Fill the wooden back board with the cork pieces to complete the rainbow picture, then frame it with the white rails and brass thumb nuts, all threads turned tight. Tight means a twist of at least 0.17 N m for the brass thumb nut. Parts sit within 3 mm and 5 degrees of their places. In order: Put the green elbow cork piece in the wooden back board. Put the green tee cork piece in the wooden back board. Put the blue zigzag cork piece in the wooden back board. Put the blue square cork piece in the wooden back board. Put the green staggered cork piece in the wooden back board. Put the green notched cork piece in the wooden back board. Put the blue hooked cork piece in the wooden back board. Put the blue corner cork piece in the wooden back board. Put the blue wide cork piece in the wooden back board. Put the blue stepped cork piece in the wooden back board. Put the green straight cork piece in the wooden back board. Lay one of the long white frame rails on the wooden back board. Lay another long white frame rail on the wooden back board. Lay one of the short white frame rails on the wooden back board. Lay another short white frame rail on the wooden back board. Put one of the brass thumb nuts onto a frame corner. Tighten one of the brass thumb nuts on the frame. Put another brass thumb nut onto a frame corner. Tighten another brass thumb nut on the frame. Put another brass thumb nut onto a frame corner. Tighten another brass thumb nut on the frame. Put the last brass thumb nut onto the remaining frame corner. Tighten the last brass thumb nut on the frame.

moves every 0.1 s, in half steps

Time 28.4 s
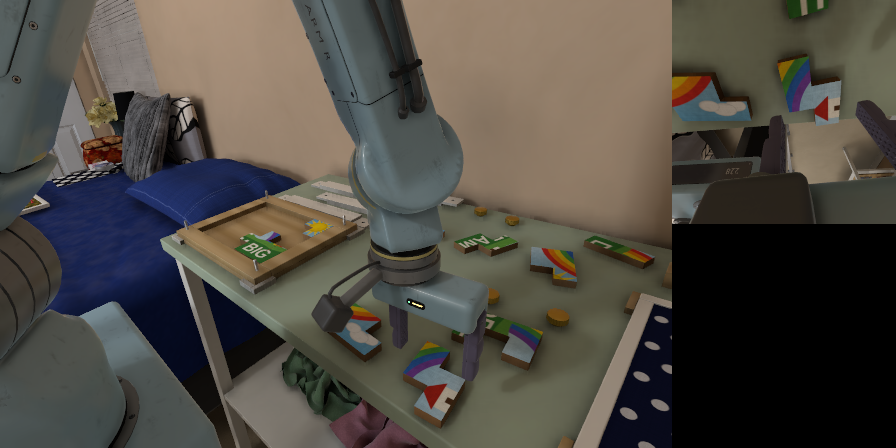C525 R513575329500600501578501437066e479449317

R502522501
R502528501
R499526502
R499522502
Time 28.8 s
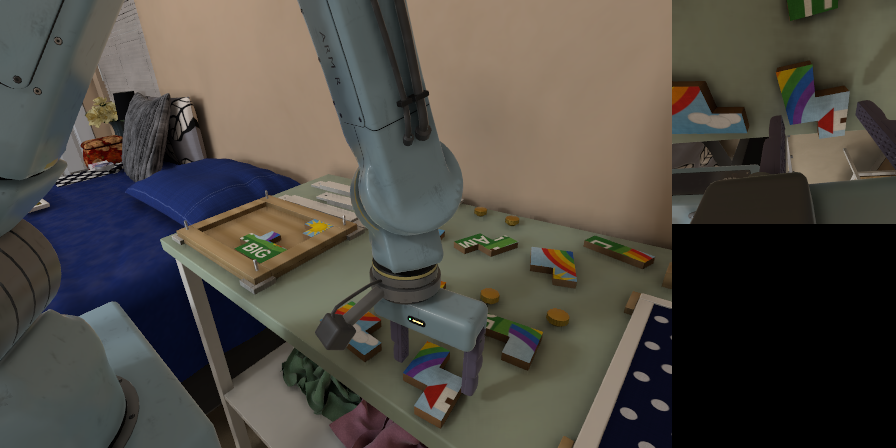C525 R513581329500600501578501437066e484453318

R500518500
R500510500
R500504500498500499487
hold
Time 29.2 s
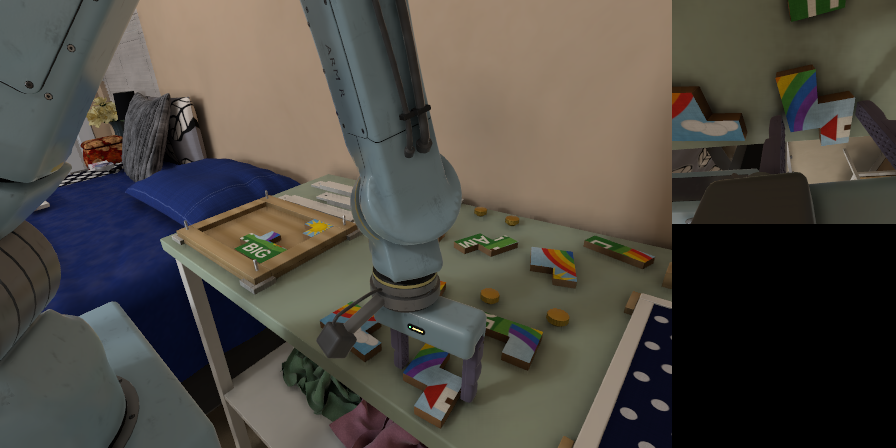C525 R513583329500600500578500437063e486454320

R503500499
hold
hold
R500500500500500500492
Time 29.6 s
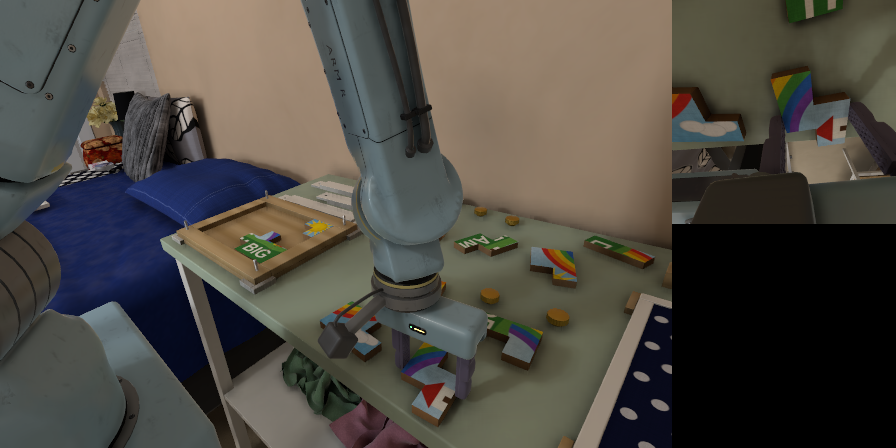C525 R513583329500600500578500437058e486454320

hold
hold
hold
R500484500
R499464502500502500500
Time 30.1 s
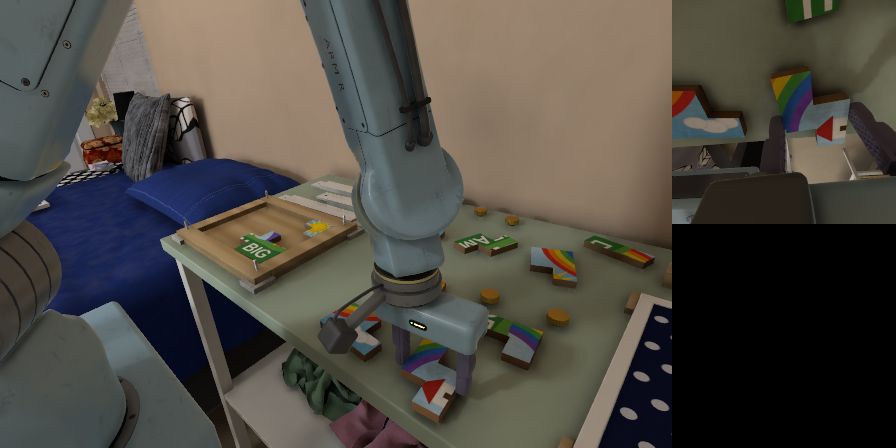C525 R513580329500600500578500437058e485454319

R491446514500510500500
R482438534500518500500
R468446563500528500500
R455458588500536500500e441474543
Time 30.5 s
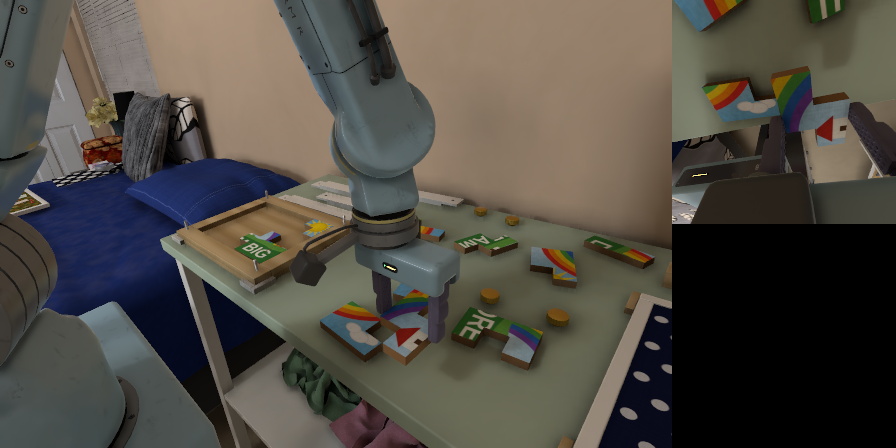C525 R508568339501600500566500425058e472446322

R448476601500544500500e449486554
R444490606502550501500
R445498608502552501500
R446498606499556502500
